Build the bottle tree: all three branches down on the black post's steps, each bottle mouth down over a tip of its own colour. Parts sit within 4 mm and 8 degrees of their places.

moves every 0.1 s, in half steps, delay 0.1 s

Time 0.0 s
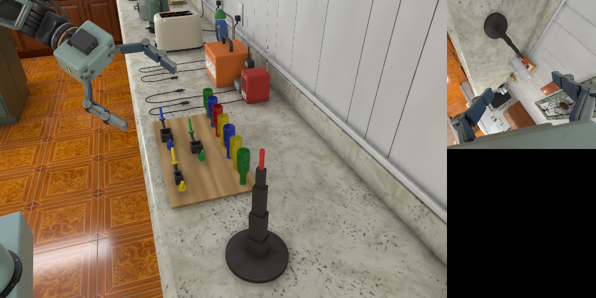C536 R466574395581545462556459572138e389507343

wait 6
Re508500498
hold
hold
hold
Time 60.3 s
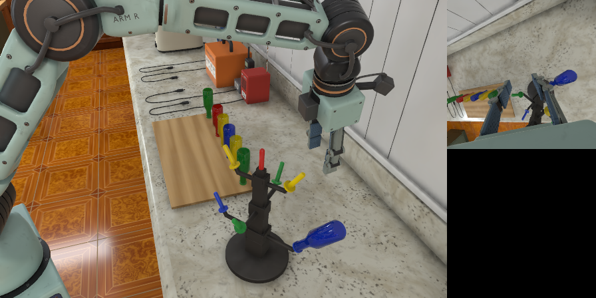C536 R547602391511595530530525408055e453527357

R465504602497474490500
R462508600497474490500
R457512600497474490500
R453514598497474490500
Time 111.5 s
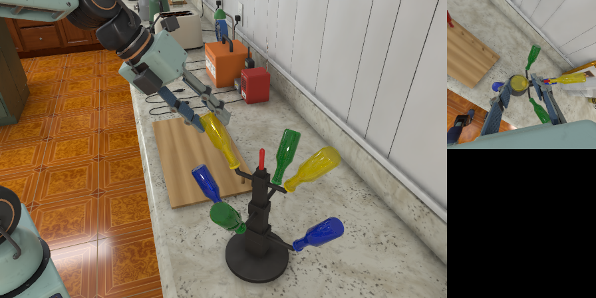C536 R492586395557581514579451462055e391510324

hold
R499496503
R494484513
R493478532
R502488566502500503500
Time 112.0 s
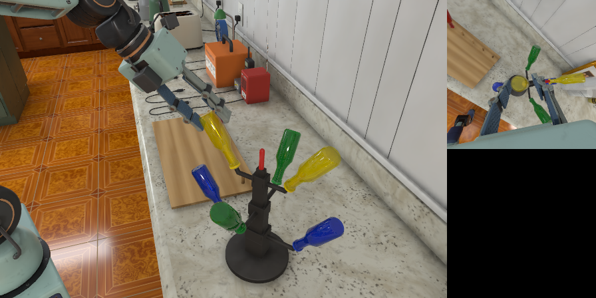C536 R491583397557581515579451462055e391510325

R513506592505500509500
R520518607507502512500
R520520607508502514500
R516522605510502513500
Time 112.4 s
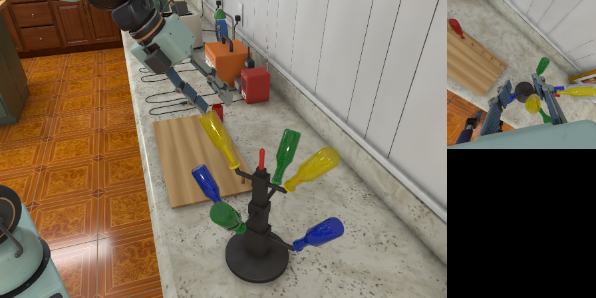C536 R494585417552584517581458460055e400507344

R514526606510502513500
R511528605510502513500
R509530604508502514500
R506532601508502514500
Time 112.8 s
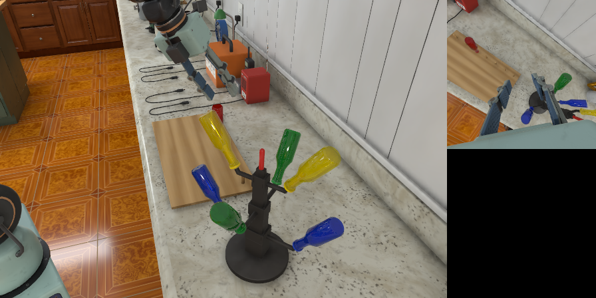C536 R497590437544587521584468456055e407509360

R503536603510502513500
R500538605510502513500
R498540602508502514500
R494544599508502514500
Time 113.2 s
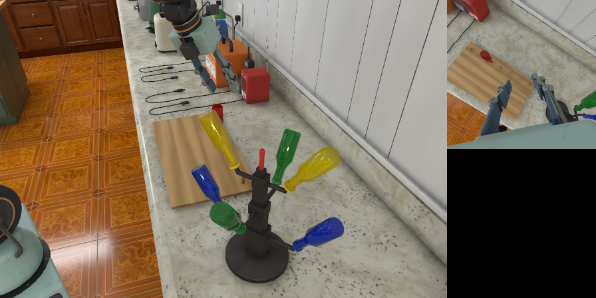C536 R498597459536590525586479453055e415515379

R491546598508502514500
R485550595508502514500
R483556592508504514500e524550565
R479562587507504512500e520552560
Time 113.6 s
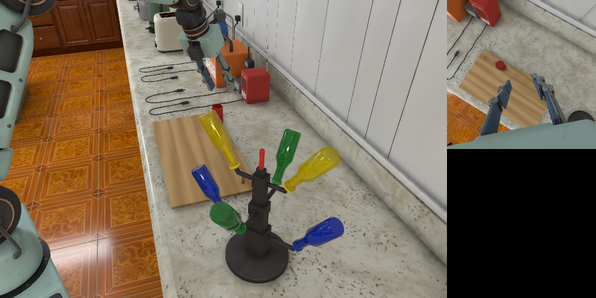C536 R495609483525593529586492450055e424528398

R476564582508502509500e518552554
R480564563506500506500e514546543
R484558547505500504500e509536534
R491546531
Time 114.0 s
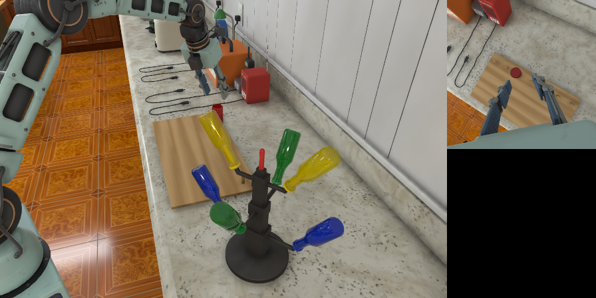C536 R491623499519593531586500449055e427538408

R497532518
R500516507
hold
R502500499500500500500
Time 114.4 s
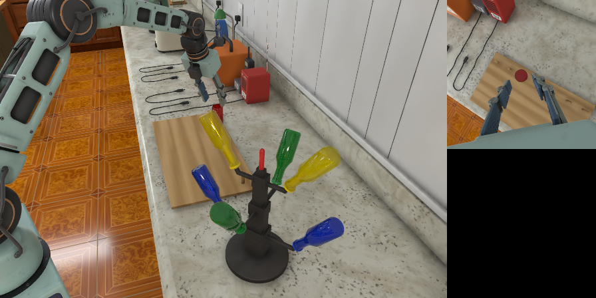C536 R490629502519593532586501449055e428541410

hold
hold
hold
R503514505
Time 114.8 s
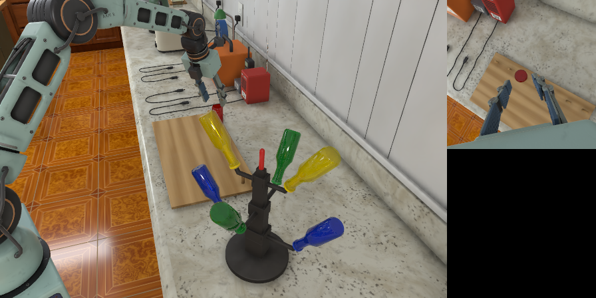C536 R490629502519593532586501449055e428541410

R507532512
R509546515
R510548517
R508542514
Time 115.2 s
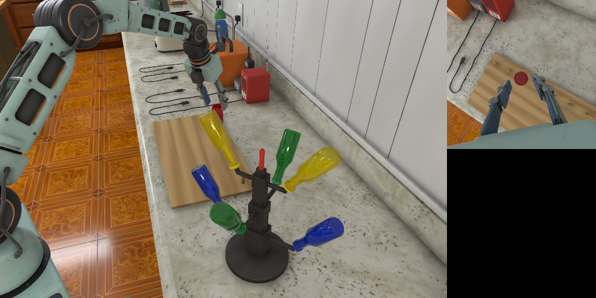C536 R491635504519593532586501449055e430544413

R506530510
R503514505
hold
hold
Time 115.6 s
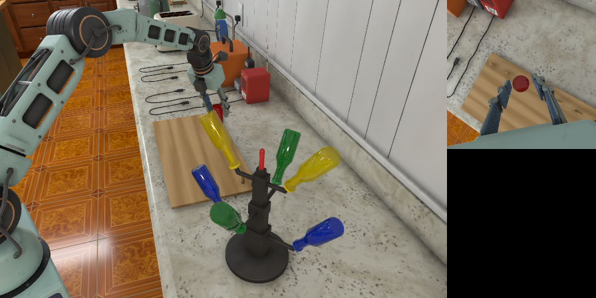C536 R493641507519593532586501449055e431549416

R500500500500500500478
hold
hold
hold
hold
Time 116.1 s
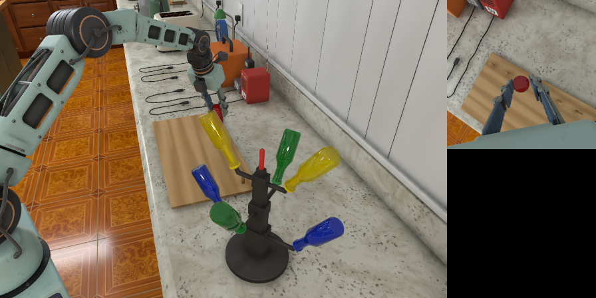C536 R493641507519593532586501449037e431549416

hold
R500496500
R500480500
R501458497
R502432487
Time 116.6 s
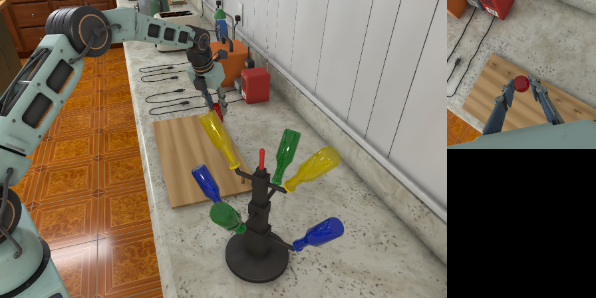C536 R493639507519593532586501449037e431549415

R505416474
R513414451
R516422430
R515430416
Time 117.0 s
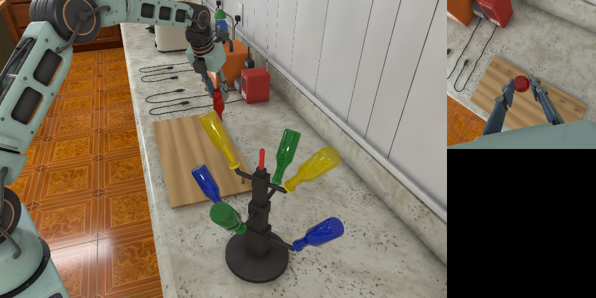C536 R495622499519593533586501449037e430540409

R515436412
R515440412
R517442408
R517444408
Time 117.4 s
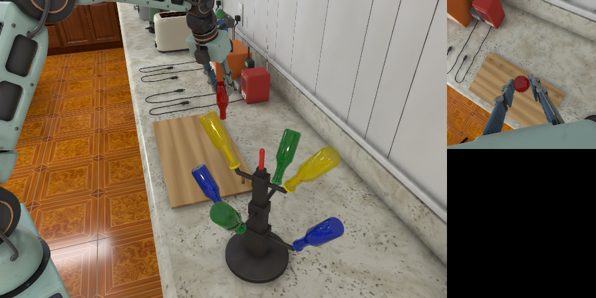C536 R498608480519593533586501449037e427527394

R519446407498504501500
R520448404498508501500
R518448405498510501500
R517450404497510499500
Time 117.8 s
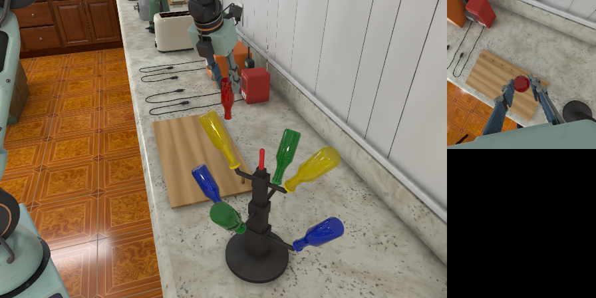C536 R502595457520593532583501445037e422516378

R519450403497512499500
R519452403498512501500
R521452402498512501500
R520454404500512500500
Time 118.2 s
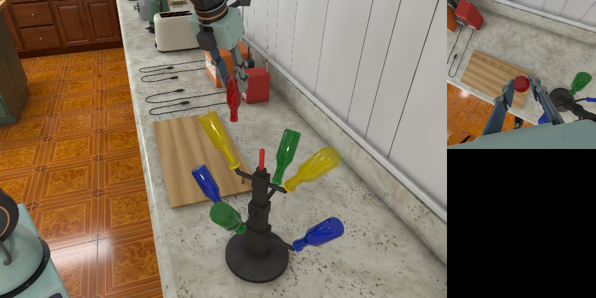C536 R505586438522593530579501439037e418512369

R519456403500512500500
R519456403498512501500
R519456403498512501500
R521458402500512500500
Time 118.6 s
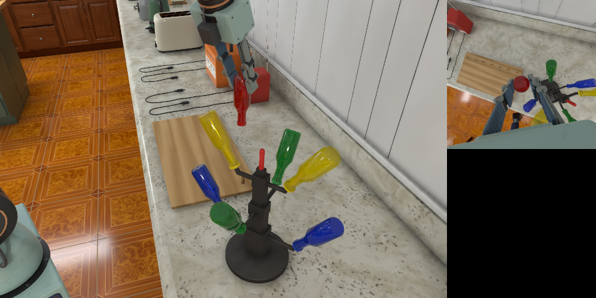C536 R510575414525593527573501431037e413509358

R520460400500512500500
R519460398500510500500
R519464403498508501500
R518470413497506499500
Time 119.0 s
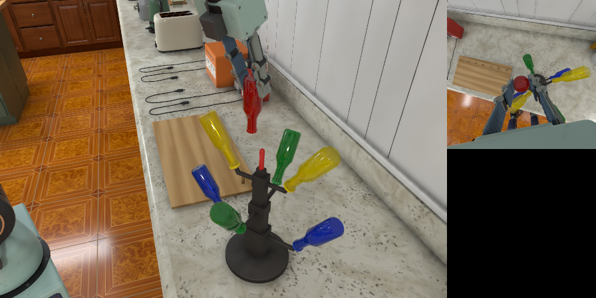C536 R513567395527593526568501426037e410508353

R516478425
R509490445500502500500
R506500464
R504502484
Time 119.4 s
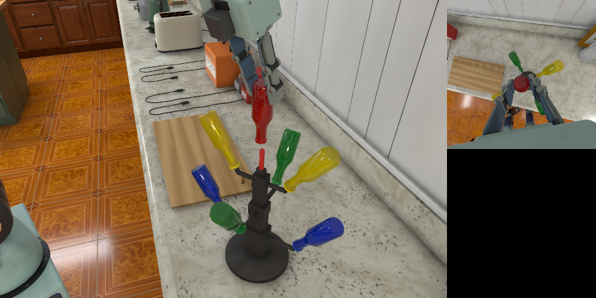C536 R516563380528593526566501425037e410508351

R501502495
hold
R500500500
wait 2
R500510500497500499500
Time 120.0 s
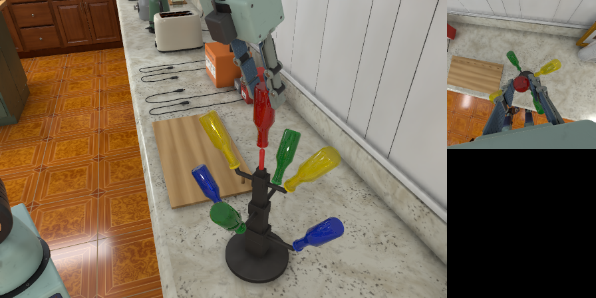C536 R517564379528593525566501425037e410508351

R500520500
R500524500
R500524500
R500534500
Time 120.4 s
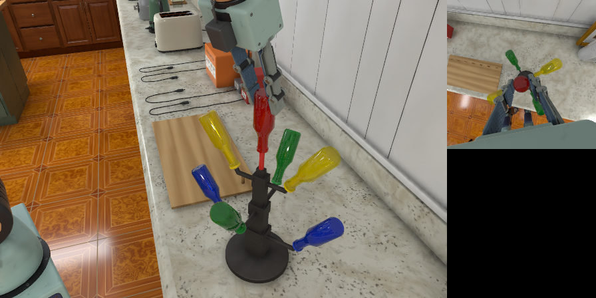C536 R517567379528593524566500425037e410508350

R500544500
R500542500
R500532500
R500518500
